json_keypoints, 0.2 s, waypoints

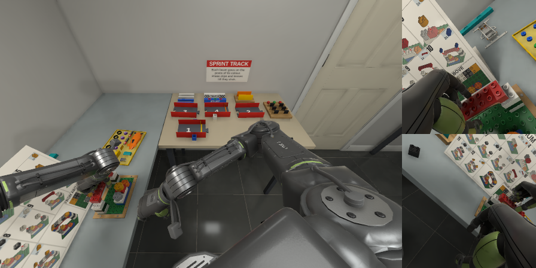R 309 8 888, -1 -1 -100, 40 92 -1, 27, tips 15 18 125, 15 76 125, 7 44 74, -10 40 66, -21 39 59. L 543 166 864, 1 1 -100, -49 -87 -2, 25, tips 15 -20 125, 15 -75 126, 6 -44 75, -10 -40 66, -22 -39 59. Base. Camera 95 -41 1440, 62 -36 -70, -50 -87 0
{"right": {"points": [309.5, 9.0, 1008.2, 299.5, -13.2, 888.4, 318.2, 29.8, 888.0], "thumb": [14.9, 18.0, 124.7], "index": [15.0, 76.0, 125.5], "middle": [6.6, 43.8, 73.8], "ring": [-9.9, 39.9, 66.0], "little": [-21.5, 38.9, 59.4]}, "left": {"points": [541.9, 164.7, 984.3, 532.3, 146.7, 863.9, 554.5, 185.9, 864.7], "thumb": [14.7, -19.7, 124.8], "index": [15.2, -75.4, 125.9], "middle": [5.7, -43.9, 74.5], "ring": [-9.6, -40.3, 66.0], "little": [-21.5, -39.2, 59.3]}, "base": [0.0, 0.0, 0.000]}

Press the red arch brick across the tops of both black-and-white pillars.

{"right": {"points": [308.8, 9.5, 1008.1, 299.4, -13.2, 888.2, 319.1, 30.6, 888.0], "thumb": [14.9, 17.6, 124.9], "index": [15.0, 76.4, 125.4], "middle": [6.6, 43.9, 73.3], "ring": [-10.0, 39.9, 65.5], "little": [-20.7, 39.0, 58.9]}, "left": {"points": [542.0, 165.0, 989.1, 532.4, 147.2, 868.8, 554.1, 185.7, 869.5], "thumb": [14.7, -20.3, 124.8], "index": [15.1, -74.6, 125.9], "middle": [6.5, -43.2, 75.0], "ring": [-9.7, -40.5, 66.2], "little": [-21.4, -39.3, 59.1]}, "base": [0.3, 0.1, 0.000]}
